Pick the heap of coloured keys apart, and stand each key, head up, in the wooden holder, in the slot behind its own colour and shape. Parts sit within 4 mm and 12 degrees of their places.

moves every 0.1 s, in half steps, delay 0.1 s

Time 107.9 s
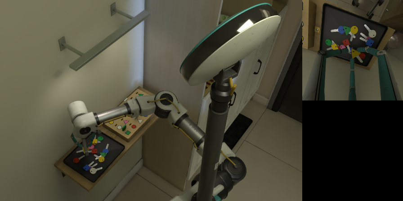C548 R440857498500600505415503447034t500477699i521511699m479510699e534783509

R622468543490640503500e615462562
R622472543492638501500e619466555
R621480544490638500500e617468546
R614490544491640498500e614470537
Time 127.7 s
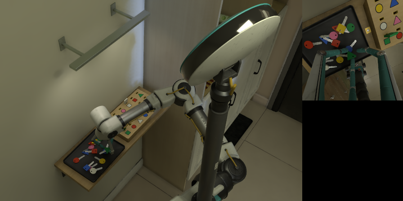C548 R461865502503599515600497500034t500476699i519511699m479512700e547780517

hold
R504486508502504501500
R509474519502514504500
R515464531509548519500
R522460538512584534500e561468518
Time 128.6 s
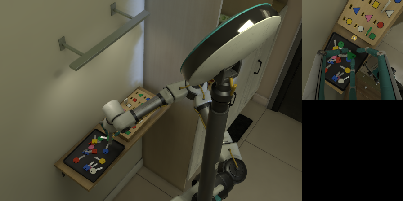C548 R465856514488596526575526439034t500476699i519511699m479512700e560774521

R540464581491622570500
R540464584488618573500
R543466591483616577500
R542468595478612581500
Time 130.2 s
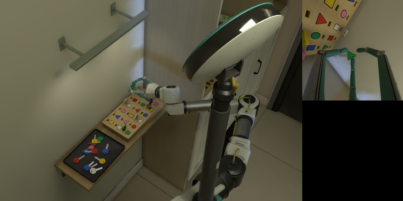C548 R489840583433545558463411526034t500476700i519511699m480513699e626813527

R521542573441536588500
R518558570457524565500
R509564552474512538500
R503558530489506519500
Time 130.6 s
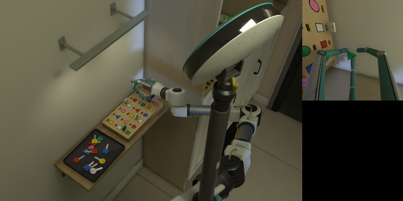C548 R492847596426530561514419557034t500476700i519511699m480513699e632826524

R499538512
R499520502
hold
hold
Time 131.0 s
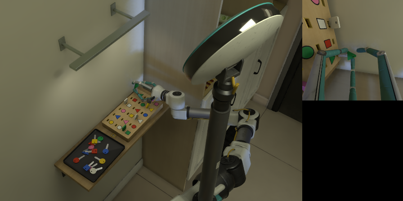C548 R492854599426529561519422559034t500476700i519511699m480513699e631832522

Rm501497499
hold
hold
R500502497498500503500t500503499i499499500m503497499
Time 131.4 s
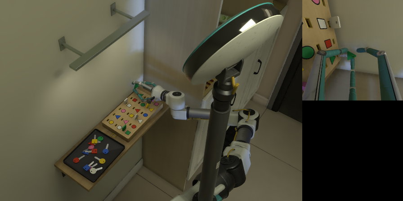C548 R492854599426529561519422559034t500476700i519511699m479512699e631833522

R500506500494498508500
R500510500
R501510498
R500504497i499500500
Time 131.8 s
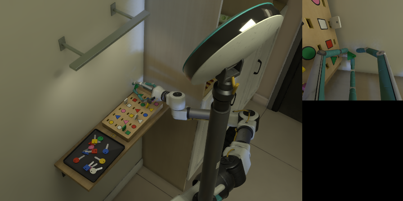C548 R492856599425528560521424562033t500476699i518510699m479512699e631834522

hold
hold
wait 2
R501498496498502499500
R499498494496504495500
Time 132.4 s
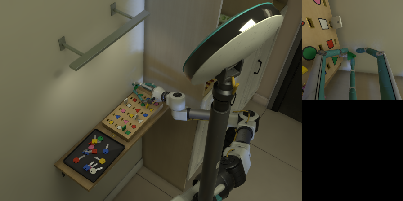C548 R492856599424527559521424562032t500476699i517510699m479512699e631835522

R499494492495512486500
R498494489495518479500e480464517
R497496483497520473500
R497502480503520472500
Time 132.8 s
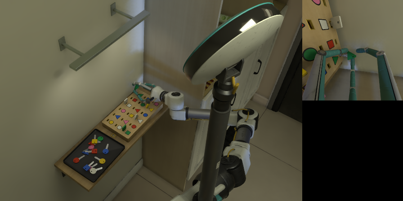C548 R493856599429533563520424562032t500476699i517510699m479512699e629832523

R497508480508516476500
R495512484510512480500
R494510491503512480500
R492508494493514480500
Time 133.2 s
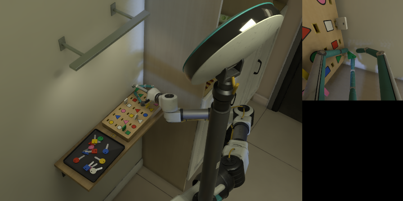C548 R493859597441540570515420558032t500477699i517510699m480512699e624830526

R492504497487514481500
R492502497486512482500
R497500498492508487500
hold
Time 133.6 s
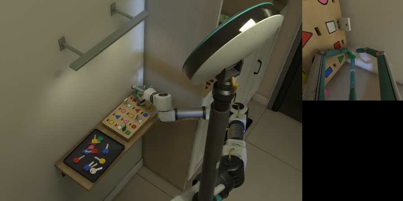C548 R492861597452550572510422561032t500477699i517510699m480512699e617828528

R501498496500502497500
hold
hold
R500496497
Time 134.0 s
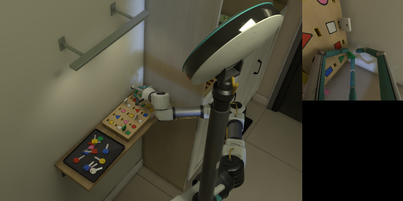C548 R493861597455553572509422562032t500477699i517510699m480512699e615827529

hold
hold
R500496497
hold
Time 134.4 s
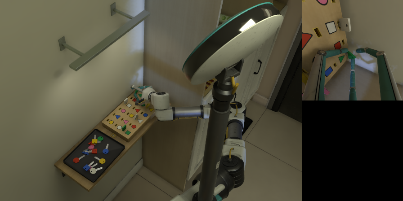C548 R492861597455553572509422562032t500477699i517510699m480512699e615827529

hold
R500494497t500501500m501498500
R501494496t500499500m500500501
R500490493i501501500m499501500
R501486488t500498500i502501500m499501500
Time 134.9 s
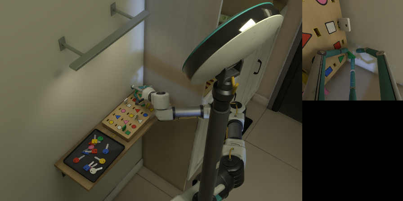C548 R493861597455553572509422562033t500476699i517510699m479513700e615827529

R499474477500494490500t500498500i503502500m498501499
R496462465503484475500t500498500
R485454442506464445500i504502500m499500500e478438513
R473454418508442419500e454414518
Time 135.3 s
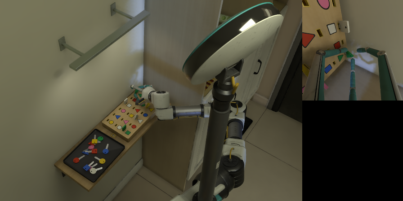C548 R493858594455555571503422562038t500473699i520512699m477514699e615825530

R461458397509430407500i503501501e431406519
R456466381505424409500m499500500
R453474374502426420500
R452478373499428427500
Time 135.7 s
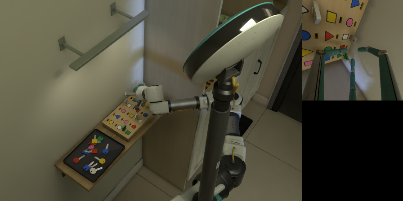C548 R487852578462572559446431549041t500473699i524514699m477514699e605811533

R450482372497430436500
R449486373495430442500e414444496
R449492373492430447500e410446491
R449496373489430450500
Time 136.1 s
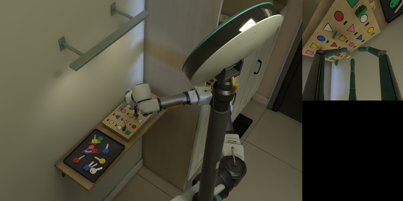C548 R480850556472585544410461518042t500473699i524514700m476514699e590801533

R449500373489428455500
R448502375486426458500
R449508376484424461500
R447512377480420463500
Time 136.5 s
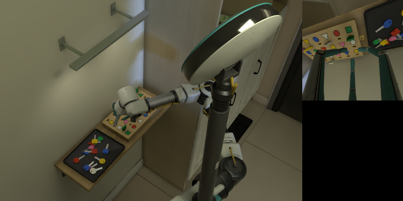C548 R471851531483595526404490474042t500473699i524514700m476514699e570793529

R447522379476412465500
R449534383472408467500e400514467
R454554394471412472500
R462568410474426478500
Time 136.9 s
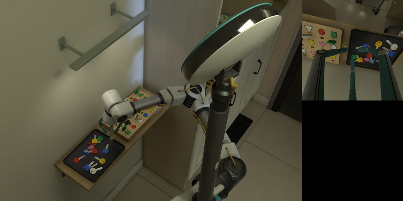C548 R463856510495600507428501431042t500473699i524514700m476514699e553795524

R477564441482452487500
R490546470
R498524489
R500512497
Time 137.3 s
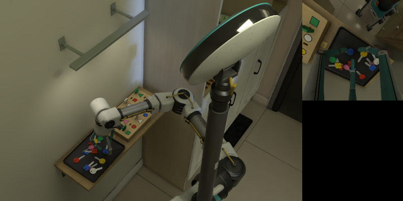C548 R459866500503600497448498414042t500473699i524514700m476514699e547800522

hold
hold
hold
hold
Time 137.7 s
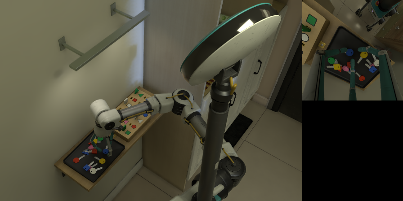C548 R459868500502600496449498414042t500473699i524514700m476514699e547801522

hold
hold
hold
R501500496
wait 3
R501506498500498500500
R502514497
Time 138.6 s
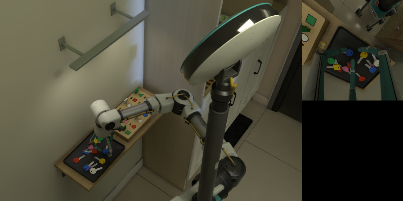C548 R459868500502600496449498414042t500473699i524514700m476514699e547801522

R502522497
R501524496
R500518497
R500512497t500503500i497499500m502499500
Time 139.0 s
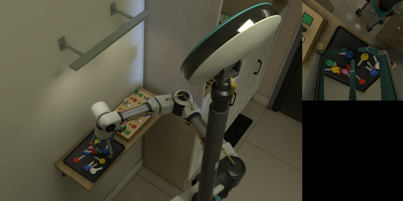C548 R459872500502600496450498414042t500473699i524514700m476514699e547803522

R498504499t500508500i492496500m507496500
R498502499t500501500i498499500m501499500
Rt500501500i498498500m503498500
Rt500502499i498499499m503498499
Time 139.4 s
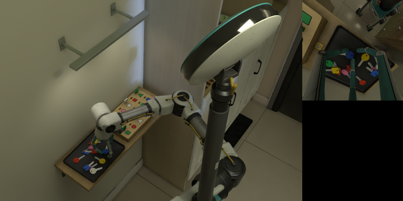C548 R459873500502600496450498414034t500477699i520511700m479512699e547804522

R501500498m503498500
R501498498
R501496498t500502500
R501492496
R500484497
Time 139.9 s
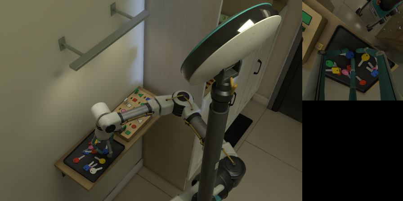C548 R459873500502600496450498414031t500478699i517510699m480513700e548804522

R500476497
R500468497e501480498
R500464497
R500468497
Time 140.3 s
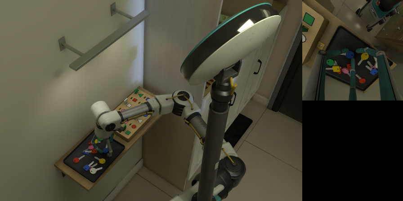C548 R459870500502600496450498414030t500478699i517510699m480512700e547802522

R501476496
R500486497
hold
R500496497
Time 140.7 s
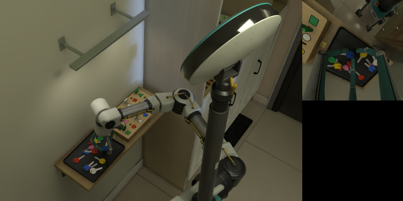C548 R459866500502600496450498414030t500478699i517510699m480512700e547800522

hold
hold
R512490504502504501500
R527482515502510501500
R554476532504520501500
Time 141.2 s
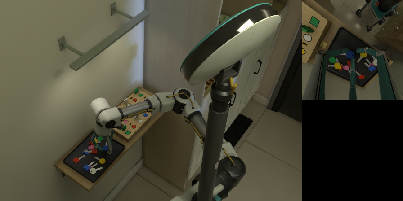C548 R461864501502600497448498415029t500479699i517510699m481512700e549799523

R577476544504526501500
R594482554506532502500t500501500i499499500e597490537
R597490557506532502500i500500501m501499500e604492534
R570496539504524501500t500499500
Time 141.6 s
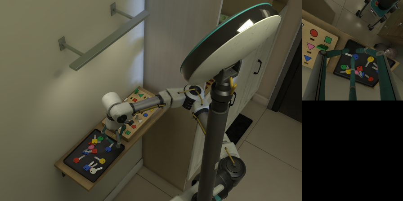C548 R473861509500600499436500423027t500480699i516510699m482511699e560798527

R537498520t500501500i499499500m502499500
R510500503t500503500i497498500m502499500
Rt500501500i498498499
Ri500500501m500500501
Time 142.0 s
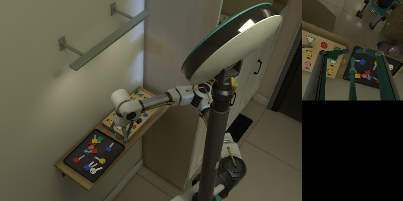C548 R480861513500600501430500428023t500482699i515509699m484509699e569797530

R500496497t500495500i505503500m496502500
R500492497t500491500i509506500m492505500
R500488497
R500486497
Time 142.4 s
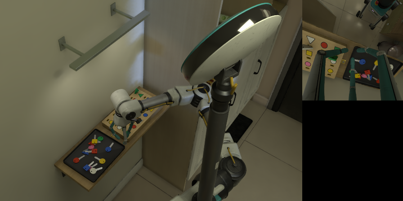C548 R480861513500600501430501428037t500474699i521512699m479512699e569797530

R500488497
hold
R500494497
hold
